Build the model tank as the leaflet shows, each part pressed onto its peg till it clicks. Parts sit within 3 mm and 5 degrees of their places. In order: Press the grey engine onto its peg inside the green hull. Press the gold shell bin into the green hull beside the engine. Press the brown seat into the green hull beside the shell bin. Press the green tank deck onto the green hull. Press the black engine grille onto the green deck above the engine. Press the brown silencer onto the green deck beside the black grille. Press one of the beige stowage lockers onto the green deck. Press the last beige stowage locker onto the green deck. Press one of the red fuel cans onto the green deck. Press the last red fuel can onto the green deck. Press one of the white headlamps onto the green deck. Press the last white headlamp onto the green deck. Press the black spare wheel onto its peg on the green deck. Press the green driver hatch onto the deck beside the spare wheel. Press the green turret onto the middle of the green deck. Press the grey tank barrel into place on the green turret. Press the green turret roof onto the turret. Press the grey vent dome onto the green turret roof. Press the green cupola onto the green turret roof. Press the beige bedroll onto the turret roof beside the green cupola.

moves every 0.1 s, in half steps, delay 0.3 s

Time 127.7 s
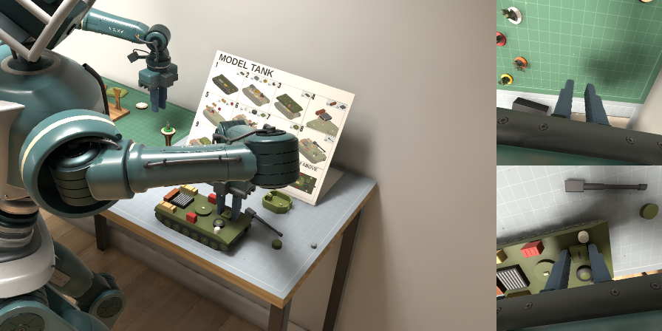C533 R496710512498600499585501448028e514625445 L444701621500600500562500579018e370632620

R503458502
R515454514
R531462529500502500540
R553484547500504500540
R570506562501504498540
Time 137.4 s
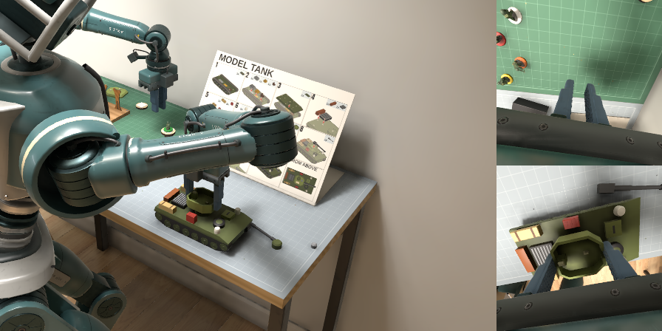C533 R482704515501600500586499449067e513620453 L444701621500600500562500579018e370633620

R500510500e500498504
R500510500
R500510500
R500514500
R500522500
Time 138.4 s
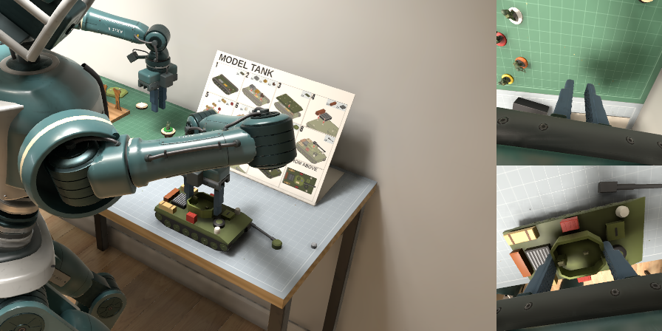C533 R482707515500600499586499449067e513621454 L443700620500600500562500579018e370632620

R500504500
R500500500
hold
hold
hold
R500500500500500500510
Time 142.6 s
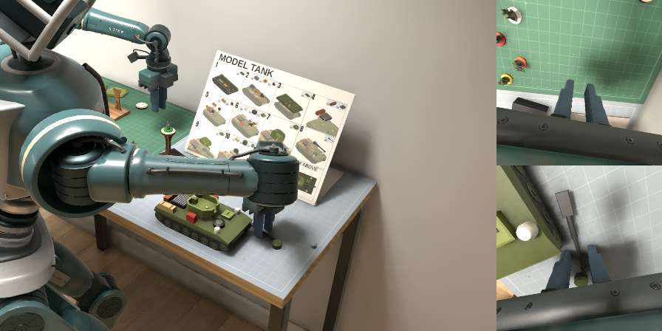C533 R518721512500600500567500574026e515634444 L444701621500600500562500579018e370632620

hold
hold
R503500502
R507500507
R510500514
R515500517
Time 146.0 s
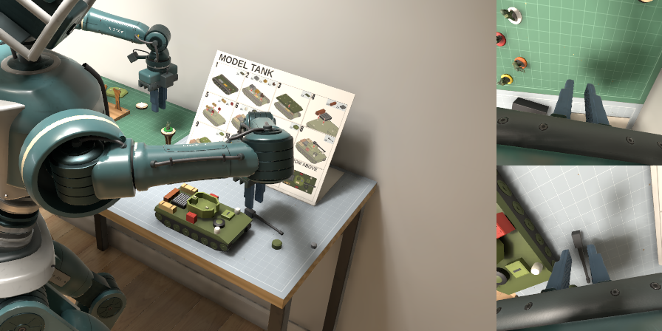C533 R511713529500600500567500574026e513631458 L444701621500600500562500579018e370632620

hold
R501516498
R501534498
R500538500
R500532500e500512504
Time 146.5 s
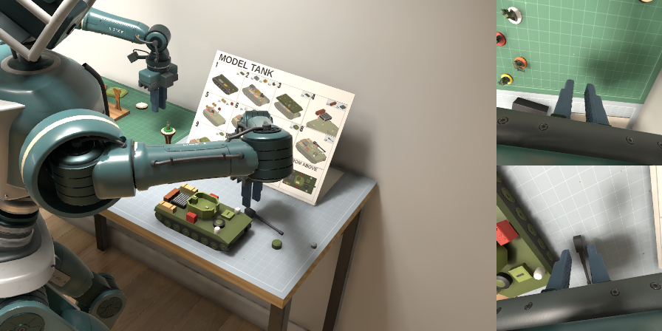C533 R510714529500600500567500574026e513632459 L444701621500600500562500579018e370632620

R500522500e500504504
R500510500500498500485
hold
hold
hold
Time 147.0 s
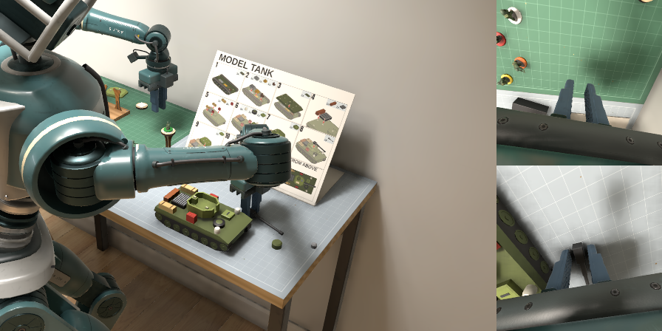C533 R510721529500600500567500574021e513635460 L444701621500600500562500579018e370633620

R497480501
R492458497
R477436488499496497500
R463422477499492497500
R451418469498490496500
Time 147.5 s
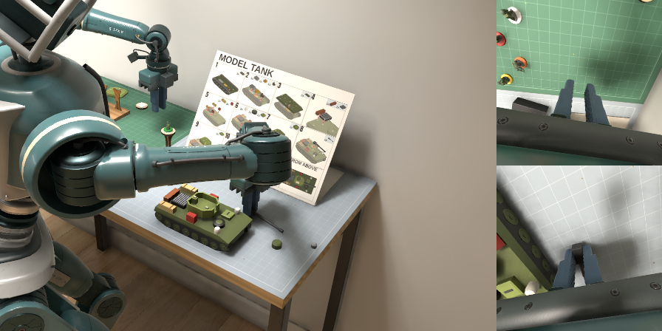C533 R509717529500600500567500575014e513633459 L444701621500600500562500579018e370633620

R443426467495490497500
R438450464495488497500
R438478464495486497500
R441502466496488495500e496484502
R448516470498490496500e498492503
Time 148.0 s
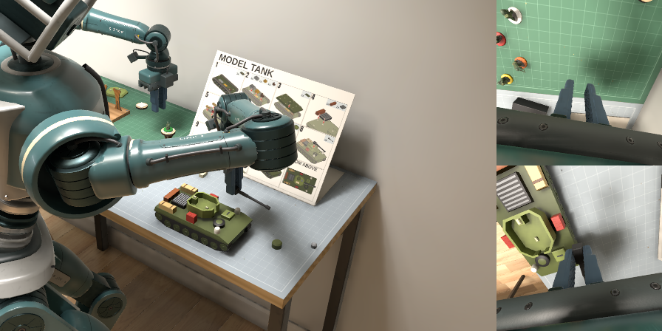C533 R496697520504600498559499581014e513620452 L444701621500600500562500579018e370633620

R465524480498492499500e499506509
R483526489497496501500
R493516496
hold
hold
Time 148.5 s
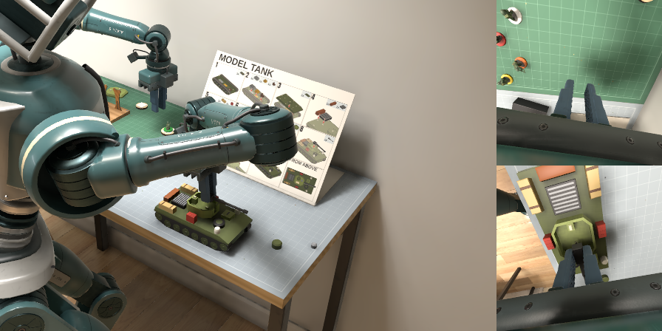C533 R484701513508600496552500586013e513619453 L444701621500600500562500579018e370633620

R502506501
R504512500501500503500
R503516499
R501516498
R500514500
R499512502
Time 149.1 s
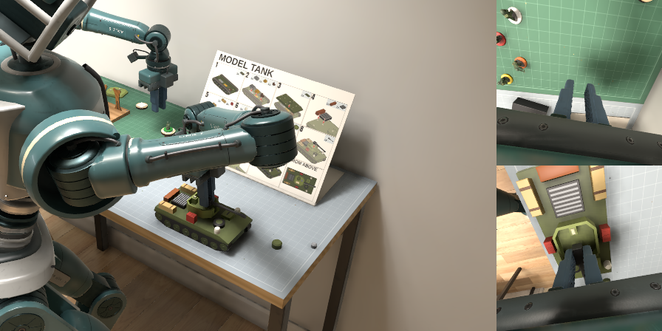C533 R484704513506600496552500586013e513621453 L444701621500600500562500579018e370633620

R500510500
R500510500
R500514500
R500516500
hold
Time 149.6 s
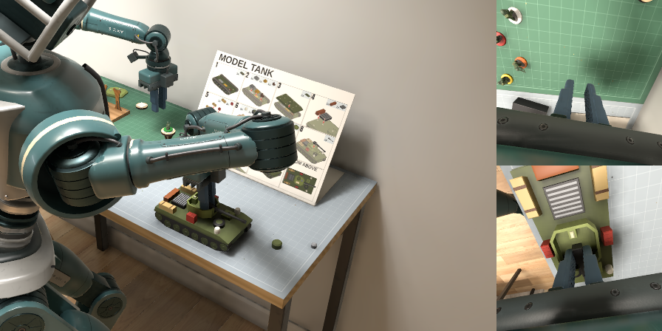C533 R484706513506600496552500586013e513623453 L444700621500600500562500579018e370633620

R500512500
R500508500
R500502500
hold
hold
R500502500500500500505 L495498508500486500540
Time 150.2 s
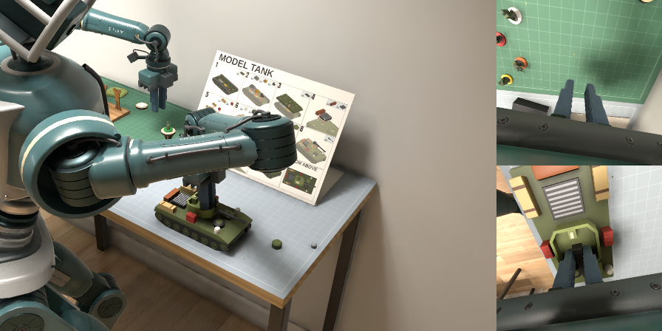C533 R484706513506600496552500586013e513623453 L444701621500600500562500579018e370633620

R500498500 L487498518500470500540
R500478500 L478496528500450500540
R505460496500502500500 L472496537500436500540
R515458483502512501500 L470494540502430501533
R527466468502522501500 L471494543502428501500
R551478445502536501500e499484419 L471494543500426500500
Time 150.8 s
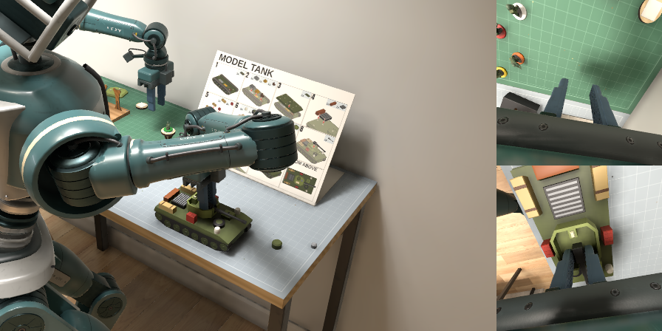C533 R485703513506600496552500585018e513620452 L440700625500600500537500593043e366633619

R567490426503548499500 L470494540500426500500
R576498416504556500500 L470494540502428501500
R580502413504558500500 L470494540502428501500
R581508412504558500500 L469494542502426501500
R578510412503558502500e469518410 L471494543500428500500
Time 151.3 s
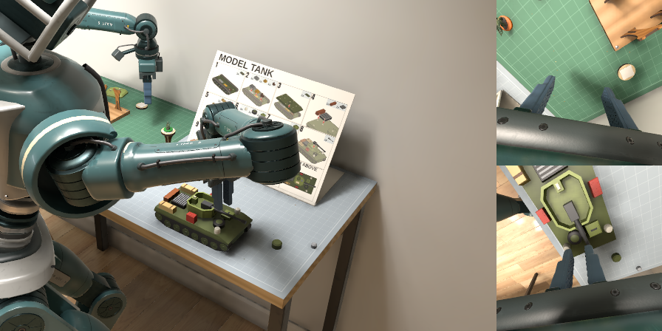C533 R500697497504600497580499560018e512619428 L431698638500600500462500592072e360634617

R577512414503558502500e468518423 L471494543500428500500
R577512418502556501500e469518433 L469494542502426501500
R563512429502546501500e475518454 L470496540502428501500
R552508443502538501500e478512463 L471496543502428501500
R536504461502528501500e486508477 L471498543502428501500
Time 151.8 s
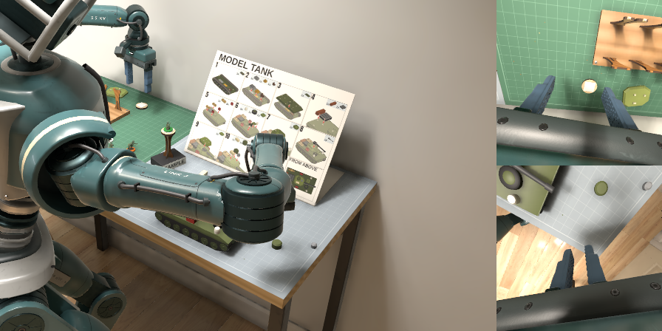C533 R522699473501600499600499508018e504624404 L422696650500600500410500544072e356634616

R525502475502516501500e491502487 L469500542500428500500
R512502489500508500500e495500492 L469502542500426500500
L471502543502428501500
L472514541502428501500
L470528540502428501500
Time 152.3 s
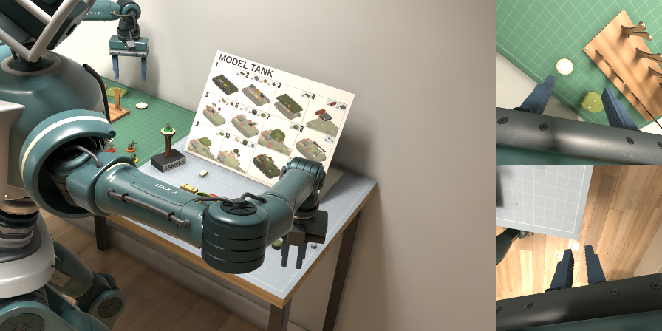C533 R532701463500600500599501484018e500626398 L414696661500600499403500476072e355635616

L469540542502428501500
L470550540502430501500
L474548533501438498500
Re498500499 L478538528501450498500e518500504
L485526521502466501500
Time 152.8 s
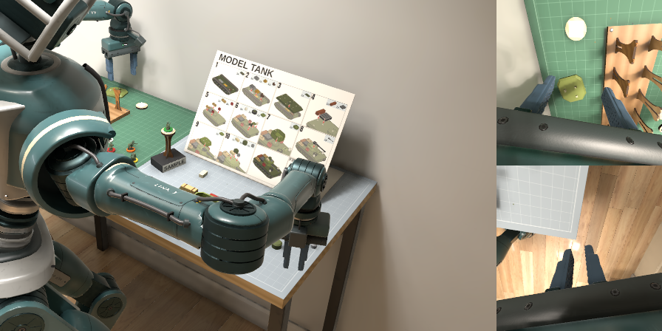C533 R532701463500600500599500484018e500626398 L405704673500600500441499419072e358636617

L492516514502478501500
L497510505500488500500
hold
L500500500
hold
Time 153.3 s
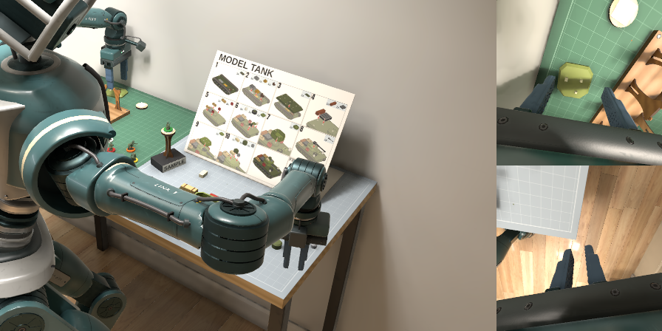C533 R532701464500600500599500484018e500626398 L402711678500600500468500405072e362636618

hold
L502502504
L505508508500502500500
L504516505
L502524504
L501532503
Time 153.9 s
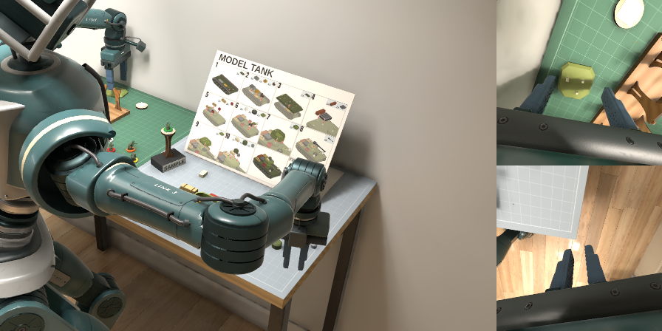C533 R532701464500600500599500484018e500626398 L402712679500600500468500405072e363637618

L500534500
L500524500
L500512500500500500481
hold
hold
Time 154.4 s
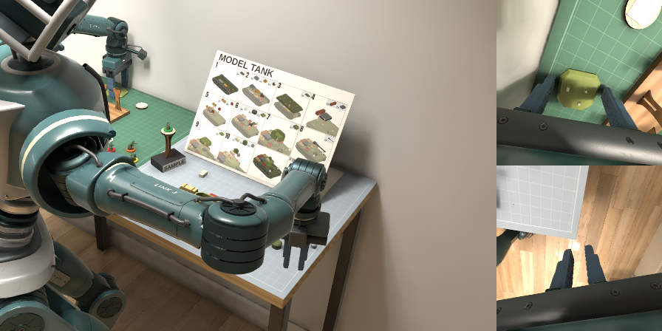C533 R532701464500600500599500484018e500626398 L402720679500600500468500405071e367639619

hold
L505482496500504500500
L513466487500510500493
L529464469500522500504
L546466449500534500500
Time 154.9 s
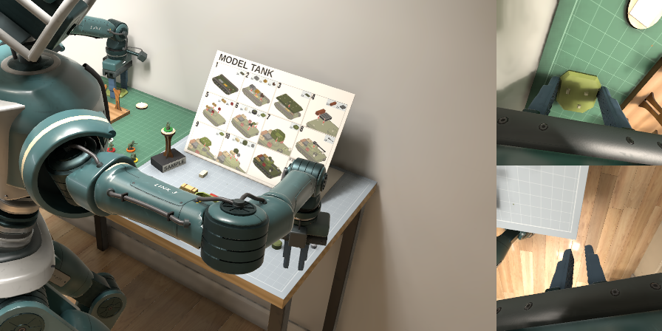C533 R532701464500600500599500484018e500626398 L403718678500600500466500406059e366639619

L561466432500546500500
L570464419500554500500
L570464414498558499500
L570462411497558501500
L568464410497558501500
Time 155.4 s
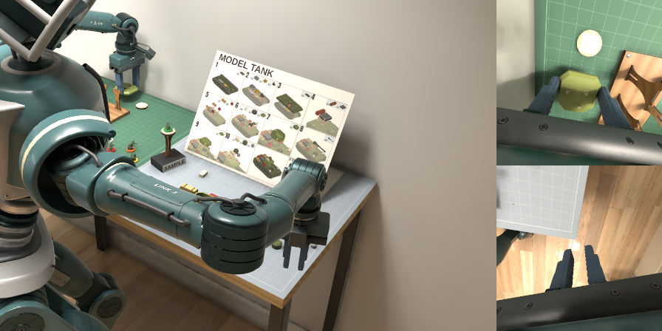C533 R532701464500600500599500484018e500626398 L416709664500600501436500423059e360636617

Re498500499 L566464409498558499500e520486506
L564462408498558499500
L562460409498558499500
L559464405498560499500
L558464404500560500500
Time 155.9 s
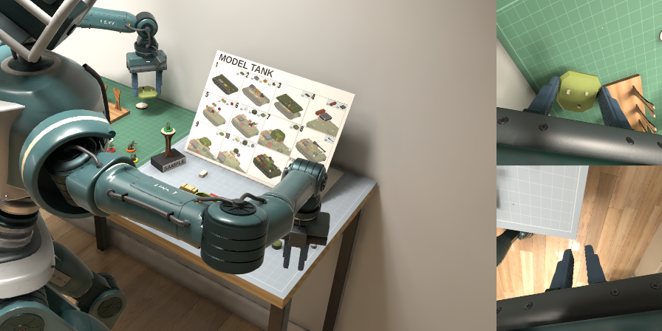C533 R532701464500600500599500484018e500626398 L437697636500600500403500476059e364633618

L555462405499558502500
L553462404497558501500e554476503
L552462402498558499500
L548462400498558499500
L548468398498560499500
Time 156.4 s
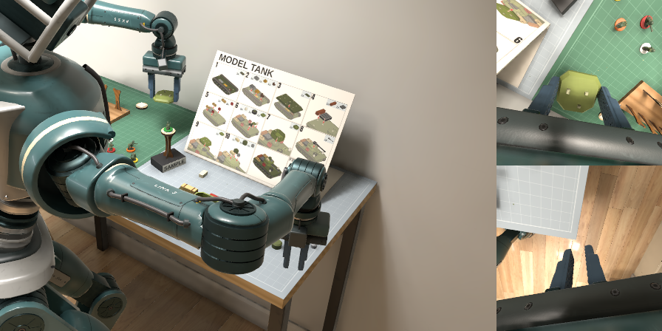C533 R532701464500600500599500484018e500626398 L453687609500600500406500533059e377628620

L546476397500560500500
L543486393500560500500e584478482
L542498392498562499500e585484478
L538510390498562499500e589492471
L535522392498560499500
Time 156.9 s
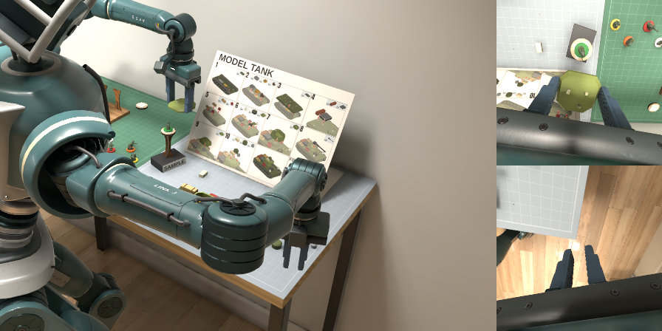C533 R532701464500600500599500484018e500626398 L464680583500600501435499576059e398622617

L533528391498560499500
L532530393498558499500
L530530391498558499500
L526530391500558500500
L523530392500556500500
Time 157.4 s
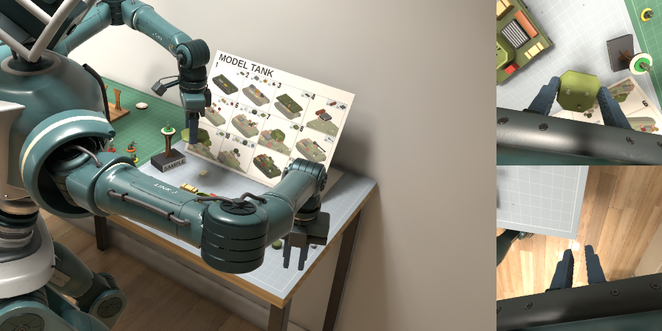C533 R532701464500600500599500484018e500626398 L474686553500600501488500599059e424623607

L521528395498556499500e569512428
L516526411498548499500
L511522429498536499500
L506520452498524499500
L503520473498514499500
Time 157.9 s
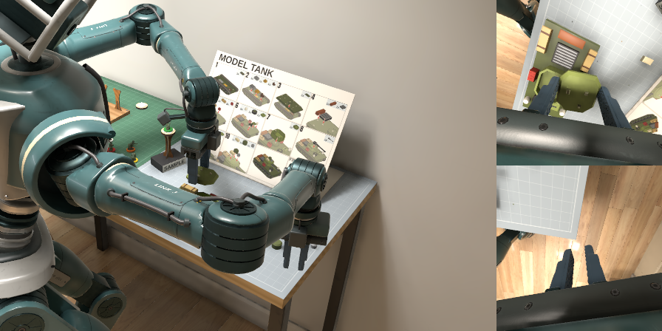C533 R532701463500600500599500484018e500626398 L481694522500600501544500590059e444627588

L502512489500506500500
hold
hold
hold
hold
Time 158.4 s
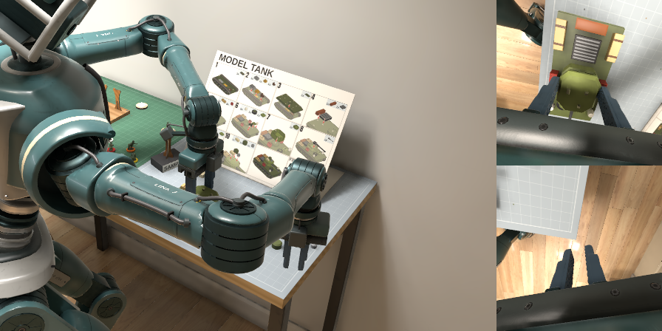C533 R532701464500600500599500484018e500626398 L482698517500600500552500585059e448630582

L500506500499500497500
L501510498500498496500
L500510500
L500510500
L500510500
L500510500
L500512500
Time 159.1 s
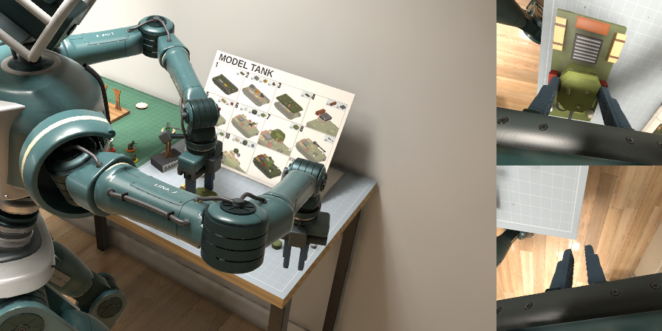C533 R532701464500600500599500484018e500626398 L482700517502600501551499586059e448631582

L500516500
L500522500
L500524500
L500524500
L500522500
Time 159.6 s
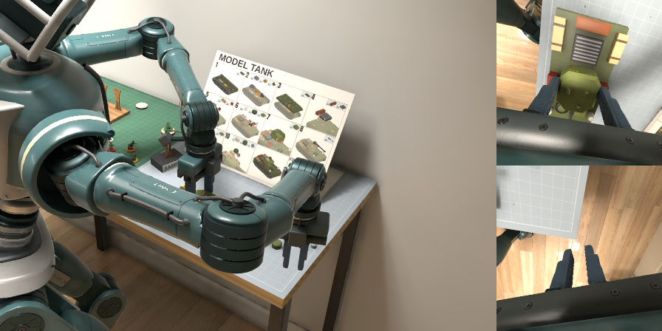C533 R531701464500600500599500484018e500626398 L482701517503600500551498586059e448632582

L500512500
L500502500
L500500500
hold
hold
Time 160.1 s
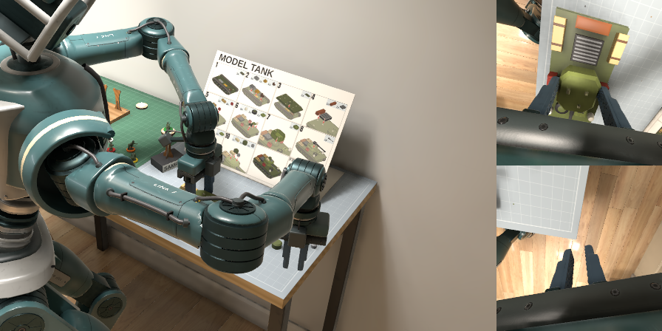C533 R532701464500600500599500484018e500626398 L482701517502600500551498586059e448632582

hold
R509506520500500500507 L500500500500500500510
R518514542 L500498500500500500505
R530522568 L499482502
R539528588 L494464506
R542530599 L478464519
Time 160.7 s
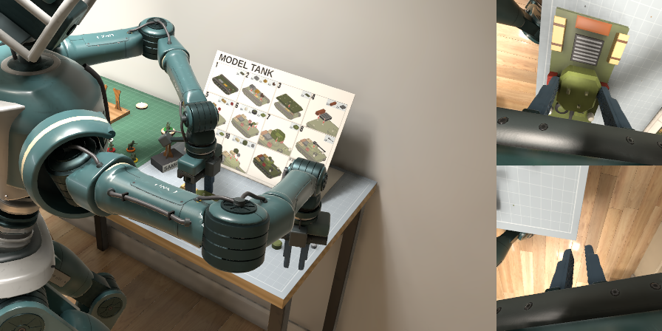C533 R533702466500600500599500484025e503626403 L482701516502600501551498586067e448632582

R543530600501500498500 L459472536
R540528591 L439482556501498503500
R532524577 L425492571
R524516555 L420496582499498502500
R515508536 L424498587499498502500
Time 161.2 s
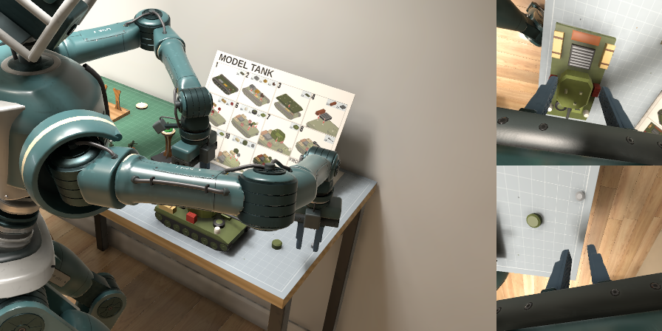C533 R543710492499600500599501484025e514629430 L475693522502600500551498586064e442627591

R508504517 L428500589501498503500e401494572
L433500592501498503500e388494567
Re501494503 L438500598
L443502599501498503500
R500500500 L450506599
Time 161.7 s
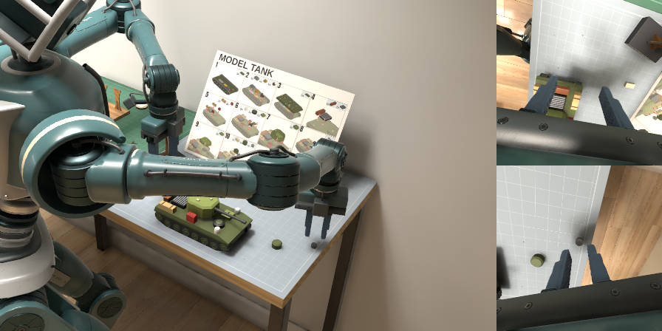C533 R548713503499600500599501484025e515632440 L453692548501600500549499587064e415626612

L457514596502498501500
L464528584
L474536568
L484532552
L492520532500498500500
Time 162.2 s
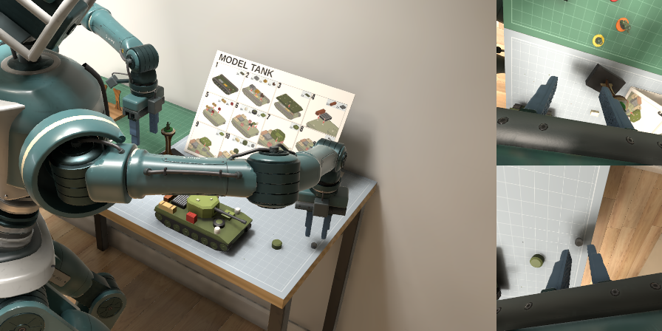C533 R548713503500600500599500484025e515631440 L440695572501600500547500588064e381630620

L496510514
hold
L500500500
hold
R500500500498498499500
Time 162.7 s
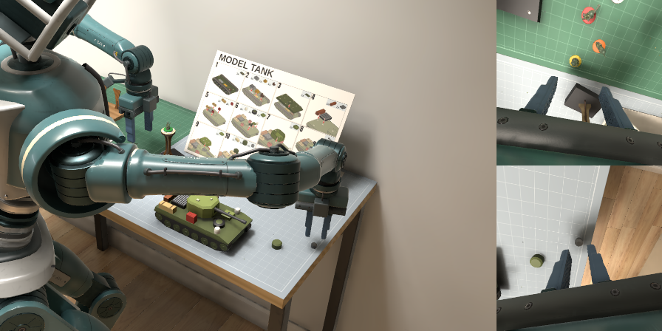C533 R548713503500600500599500484025e515631440 L437701582500600500547500588064e373633620

R501504503498492499500
R500508504500486500500
R501516503500486500500
R501524503500490500500
R502534501
R500536500
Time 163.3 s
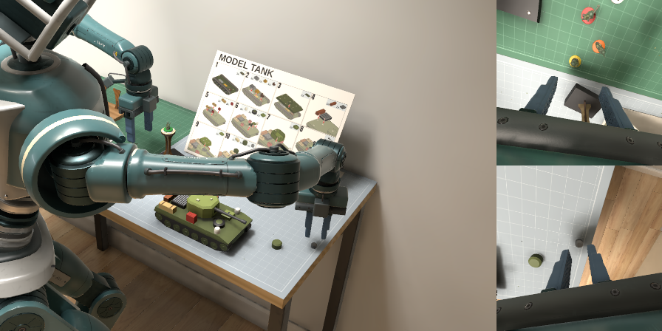C533 R548715503500600500600500493025e515632441 L436701582500600500547500588064e373633620

R500524500
R500512500500500500483
hold
hold
hold
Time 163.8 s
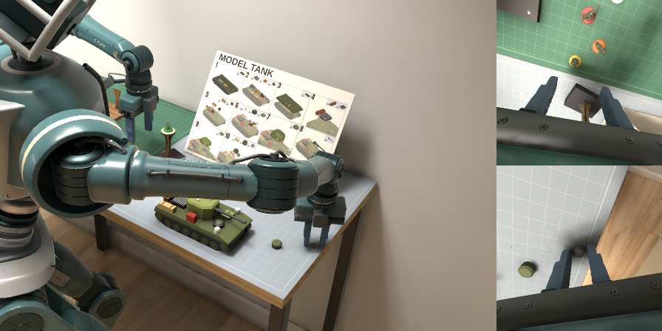C533 R548722503500600500600500495022e515636443 L436701582500600500547500588064e373633620

hold
hold
R492482502
R479462503
R453454508
R423454513
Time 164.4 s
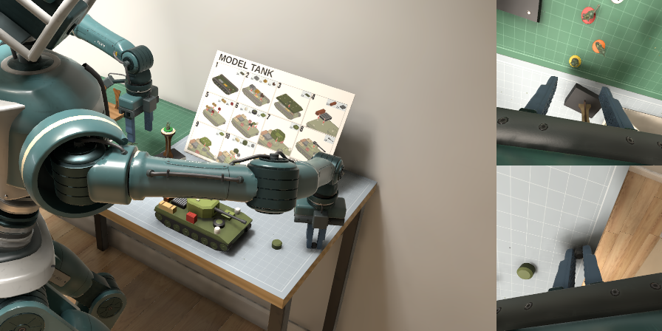C533 R548722503500600500600500494013e515635442 L436701582500600500547500588064e373633620

R403454519
R393452520e495458490
R390452521e494458501
R390452521e495462508
R392452522e494462517
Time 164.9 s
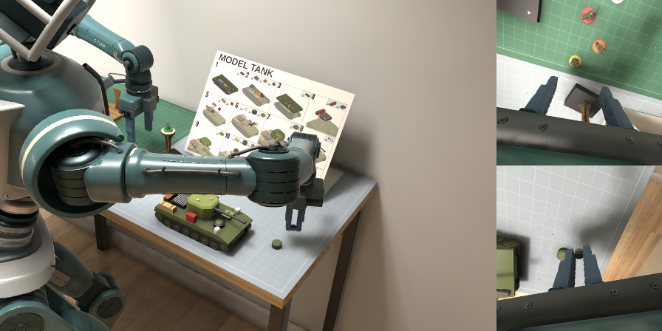C533 R526707507501600500600499495013e514625438 L436701582500600500547500588064e373633620

R393454520
R398470519
R412488516500502500500
R438504513
R464514508
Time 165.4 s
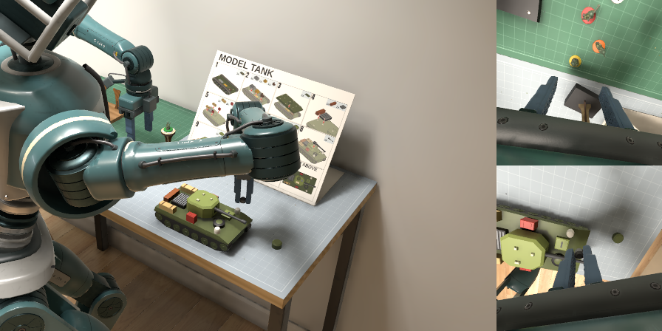C533 R499696512500600499600499495013e513616443 L436701582500600500547500588064e373633620

R483512504
hold
hold
hold
R500508500500500504500
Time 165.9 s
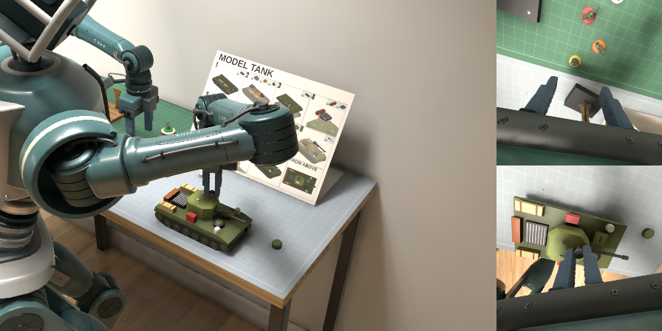C533 R486697514500600499600500494013e512616448 L436701582500600500547500588064e373633620

R500512500
R500512500501500503500
R500510500
R500508500
R500506500
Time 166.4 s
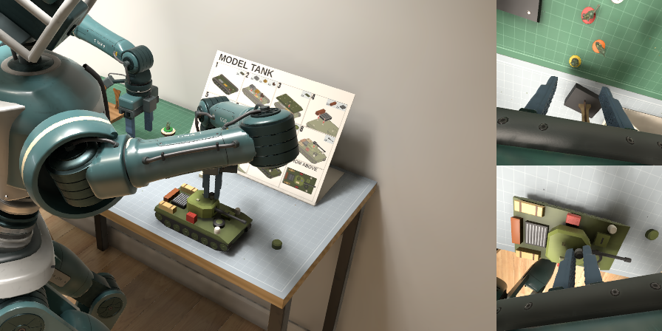C533 R486699514498600499600502494013e513617448 L436701582500600500547500588064e373633620

hold
hold
R500502500500500500510
R500502500500500500506
hold
hold
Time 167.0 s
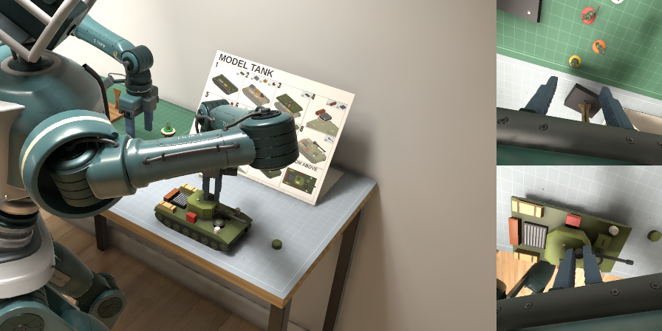C533 R486700514498600499600502494013e513618448 L436701582500600500547500588064e373633620

R500498500
R500490500
R500480500
R500480500
R498486499500500500481
